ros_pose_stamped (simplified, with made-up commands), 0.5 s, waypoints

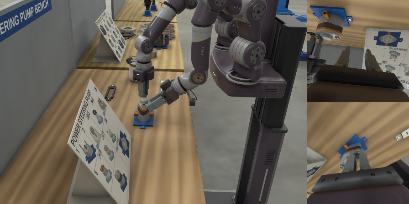R 457 74 110, 1 1 -100, -51 -86 -1, 15. L 414 247 148, 75 -13 -65, 17 99 0, 45. Base. Camera 394 1339 729, 1 -89 -46, -100 -3 2
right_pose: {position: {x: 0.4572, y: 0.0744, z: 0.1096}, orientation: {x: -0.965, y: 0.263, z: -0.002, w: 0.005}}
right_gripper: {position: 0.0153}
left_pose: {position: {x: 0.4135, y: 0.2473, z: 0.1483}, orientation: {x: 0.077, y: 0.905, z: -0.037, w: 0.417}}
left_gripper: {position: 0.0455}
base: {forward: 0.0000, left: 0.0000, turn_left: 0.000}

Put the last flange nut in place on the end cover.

right_pose: {position: {x: 0.4528, y: 0.0702, z: 0.1096}, orientation: {x: -0.779, y: 0.627, z: 0.002, w: 0.005}}
right_gripper: {position: 0.0003}
left_pose: {position: {x: 0.4135, y: 0.2468, z: 0.1484}, orientation: {x: 0.074, y: 0.905, z: -0.035, w: 0.418}}
base: {forward: 0.0000, left: -0.0008, turn_left: 0.000}
